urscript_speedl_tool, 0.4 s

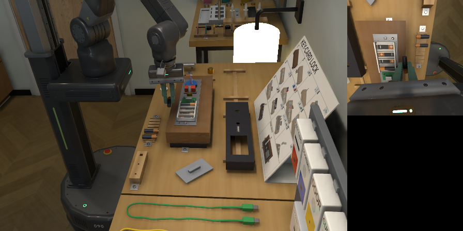R -62 605 989, 0 100 0, -100 0 3, 13. Camera 721, -4 56 83, 100 8 0

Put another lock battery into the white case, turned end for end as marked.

speedl(in_tool([0.009, -0.075, -0.008, -0.01, -0.01, -1.85]), a=5)
rq_move(232)
